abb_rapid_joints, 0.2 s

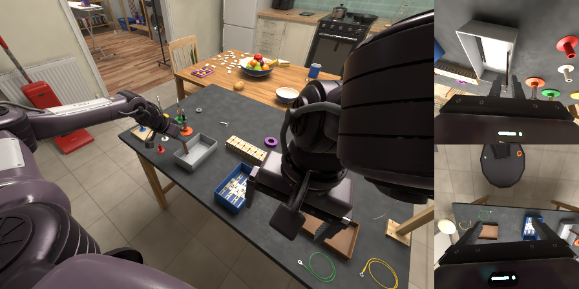R joints 154 12 -110 121 -48 50 -153, 307 18 321, 0 0 -100, 0 100 0, 110. L joints 87 80 -103 84 -41 11 95, 565 471 89, 50 -22 -83, 11 98 -19, 20. Torso joints 719. Camera 126 44 634, 62 36 -70, 50 -87 0
T_ROB_R: MoveAbsJ [154.5,12.4,-110.4,121.0,-47.9,50.4,-153.2], vmax, fine, tool0;
T_ROB_R: g_MoveTo 110.0;
T_ROB_L: MoveAbsJ [86.5,79.7,-103.1,84.1,-41.3,11.1,94.9], vmax, fine, tool0;
T_ROB_L: g_MoveTo 19.8;
Set_torso [718.6];

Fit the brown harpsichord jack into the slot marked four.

T_ROB_L: MoveAbsJ [86.5,79.7,-103.1,84.0,-41.3,11.2,94.9], vmax, fine, tool0;
T_ROB_L: g_MoveTo 0.0;
